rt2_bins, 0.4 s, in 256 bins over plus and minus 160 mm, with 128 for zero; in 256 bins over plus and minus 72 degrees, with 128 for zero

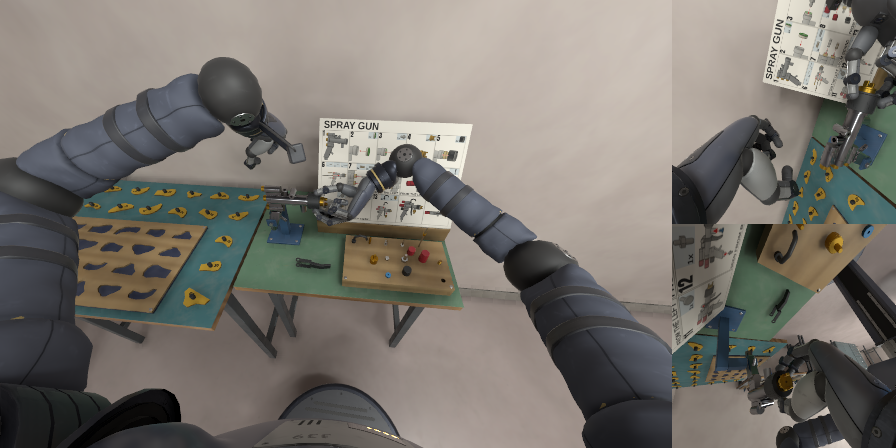R 534 101 1019, -2 100 -2, -57 -2 -82, 30, tips 2 24 123, 26 68 125, 5 69 126, -10 42 56, -22 41 51. L 548 227 1123, 17 50 -85, -94 33 0, 18, tips 17 -24 106, 17 -70 107, 6 -43 75, -10 -40 66, -22 -39 60. Base. Camera 128 10 1394, 67 8 -74, 12 -99 0

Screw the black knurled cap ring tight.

0 128 128 128 128 128 128 131 133 120 129 127 137 128 128 137 128 128 128 131 127 128 129 128 128 128 128 128 128 209 128 128 128 128 128 128 128 128 128 128 128 128 128 128 128 128 128 128
